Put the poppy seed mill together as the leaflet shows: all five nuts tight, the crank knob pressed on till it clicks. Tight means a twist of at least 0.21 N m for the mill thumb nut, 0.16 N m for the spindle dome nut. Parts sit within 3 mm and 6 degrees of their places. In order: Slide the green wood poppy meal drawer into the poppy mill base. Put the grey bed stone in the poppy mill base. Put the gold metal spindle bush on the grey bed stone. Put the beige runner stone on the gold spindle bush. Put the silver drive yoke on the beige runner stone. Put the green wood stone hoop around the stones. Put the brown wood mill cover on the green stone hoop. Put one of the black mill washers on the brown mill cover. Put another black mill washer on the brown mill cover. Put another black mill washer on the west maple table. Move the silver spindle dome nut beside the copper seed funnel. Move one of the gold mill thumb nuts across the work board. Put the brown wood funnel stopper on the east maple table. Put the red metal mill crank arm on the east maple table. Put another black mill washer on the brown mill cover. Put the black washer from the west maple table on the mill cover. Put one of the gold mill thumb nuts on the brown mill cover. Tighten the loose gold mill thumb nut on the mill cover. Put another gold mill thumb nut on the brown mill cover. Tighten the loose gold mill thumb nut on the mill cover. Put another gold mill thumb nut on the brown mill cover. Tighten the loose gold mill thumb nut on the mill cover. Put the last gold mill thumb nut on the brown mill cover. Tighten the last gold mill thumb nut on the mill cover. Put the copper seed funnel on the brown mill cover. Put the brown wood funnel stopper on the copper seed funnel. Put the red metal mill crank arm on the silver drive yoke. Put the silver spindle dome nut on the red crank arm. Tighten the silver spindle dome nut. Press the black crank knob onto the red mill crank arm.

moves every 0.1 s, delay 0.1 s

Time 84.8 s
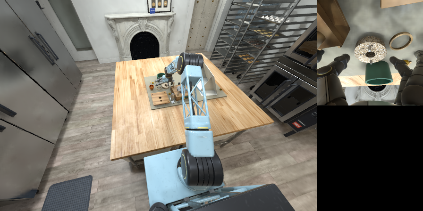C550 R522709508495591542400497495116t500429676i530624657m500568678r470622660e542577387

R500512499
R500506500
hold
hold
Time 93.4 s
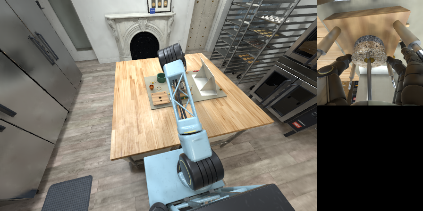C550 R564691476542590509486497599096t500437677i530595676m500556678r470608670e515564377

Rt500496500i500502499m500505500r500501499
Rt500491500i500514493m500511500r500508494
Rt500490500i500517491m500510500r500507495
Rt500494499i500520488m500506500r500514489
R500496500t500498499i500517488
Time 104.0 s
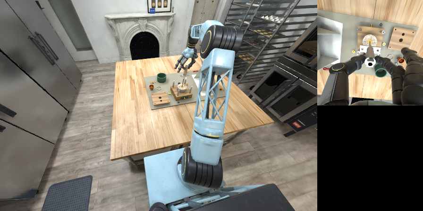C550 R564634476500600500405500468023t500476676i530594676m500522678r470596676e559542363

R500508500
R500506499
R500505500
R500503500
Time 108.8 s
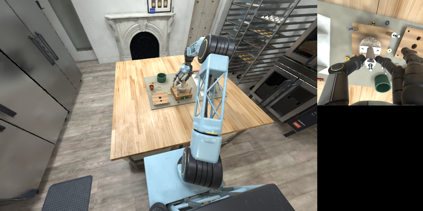C550 R564670476500600500407500464028t500474676i530594676m500525678r470595676e561553371

Rt500494500i500520489m500505500r500520489
Ri500520488r500520488
Ri500516489r500515489
Ri500511492r500510492
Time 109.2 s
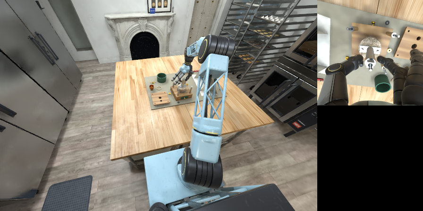C550 R564670476500600500407500464040t500467676i530615665m500531678r470616664e561553371

R500497500
R500492500i500502498r500505496
R500486500i500503497e494495497
R500480500e495493495
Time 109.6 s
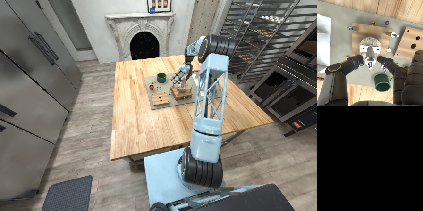C550 R564668476500600500407500464040t500467676i530622660m500531678r470623658e561552371

R499478500
R500481500i500504496
R501488499r500502498
hold
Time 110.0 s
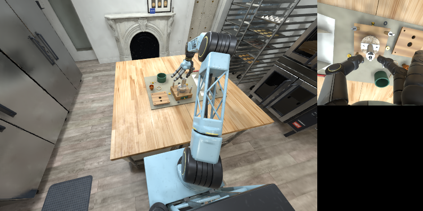C550 R564659476500600501407500464040t500467676i530622659m500531678r470623658e560549368

R500499500i500504496
hold
hold
hold
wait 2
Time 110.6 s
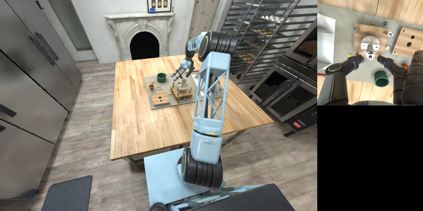C550 R564659476500600500407500465040t500467676i530622659m500531678r470623659e560549368

R497497503501500500500t500497500m500503500
R493495508502501501500t500493500m500507500
R487496515504502502500t500490500m500510500
R482500521506504502500t500489500m500511500
R477504525508504503500t500488500m500511500
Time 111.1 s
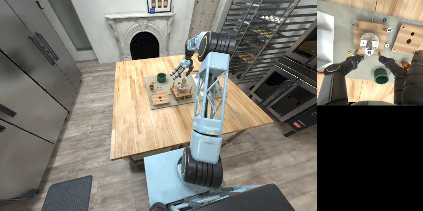C550 R562657479498600503406500466052t500462676i530622659m500537679r470623659e559549369

R475506528509504503500t500488500m500511500
R476508529510505503500t500488500m500511500
R475509529510505503500t500488500m500512500
R474509528510504502500t500487500m500512500
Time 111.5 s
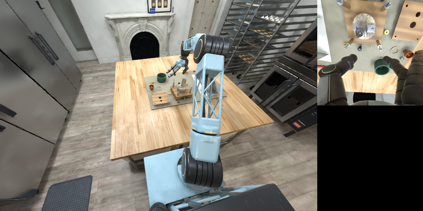C550 R552660491495599515404500472078t500449676i530622659m500550679r470623659e556553372

R475509528510504502500t500487500m500512500
R475510529510505502500t500487500m500511499
R475510529510505502500t500487500m500511499
R475511528510504502500t500488500m500511500
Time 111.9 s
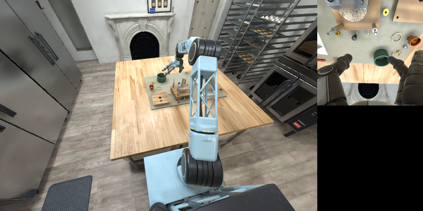C550 R541663504494596528402500479107t500434676i530622659m500564679r470623659e551558376

R475511528509504502500t500488500m500512500
R476513527508503501500
R475514528508503501500
R475516527507503501500
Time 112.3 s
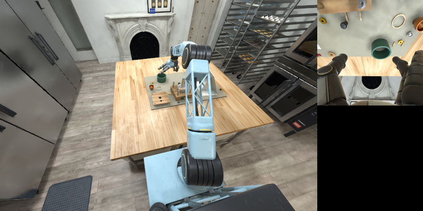C550 R530668516493592540401500485135t500420676i530622659m500578678r470623659e544565381

R476517527506502500500
R477519526505501500500
R478521525503501500500
R478522525502501500500
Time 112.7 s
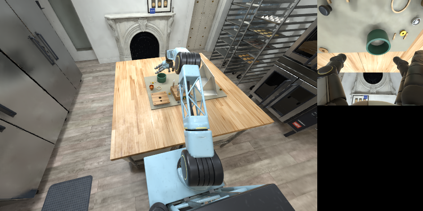C550 R520675528494588547401500488138t500418676i530622659m500579678r470623659e537577387

R479524524
R481524520
R486521516
R492517510
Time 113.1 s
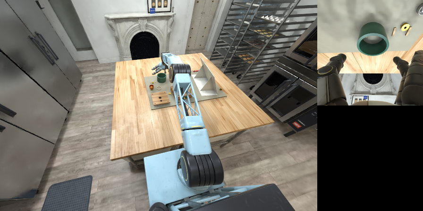C550 R511685537495588547401500489138t500418676i530622659m500579678r470623659e531598393

R496513504
R499507501
hold
hold
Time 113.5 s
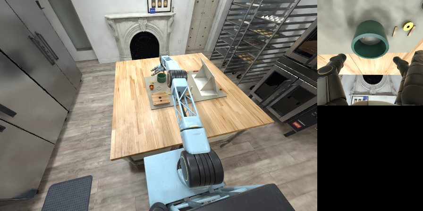C550 R509690540495588548401500489138t500418676i530622659m500579678r470623659e529607395

hold
hold
hold
hold
R501509500
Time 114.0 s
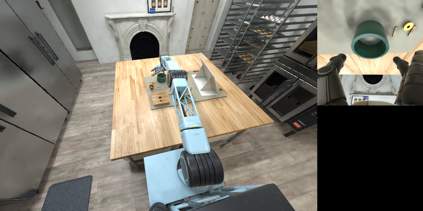C550 R509691540495587548401500489138t500418676i530622659m500579678r470623659e529607395

R502518500
R501523500
R500521500
R500516499
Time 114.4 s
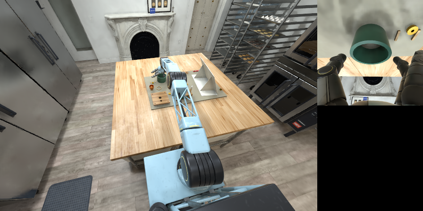C550 R509698540495588548401500489138t500418676i530622659m500579678r470623659e529611395

R500511499
R500505500
R500501500
hold
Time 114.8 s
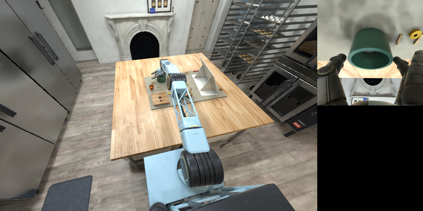C550 R509702540495587548401500489138t500418676i530622659m500579678r470623659e529614396

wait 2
R500500500t500503500i500503497m500499500r500502498
Rt500506500m500495500
Rt500509500m500492500
Rt500510500i500503497m500490500
Rt500508500m500490500
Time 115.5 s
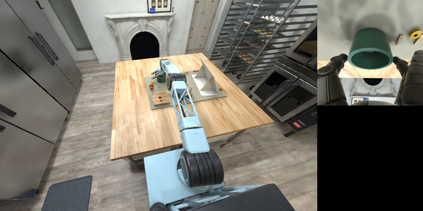C550 R509702540495587548401500489128t500424676i530621660m500575678r470622659e529614396

Rt500506500m500495500
Rt500498501m500492501r500502498
Rt500511502i500501499m500473501r500499501
Rt500524502i500497502m500454497r500496504
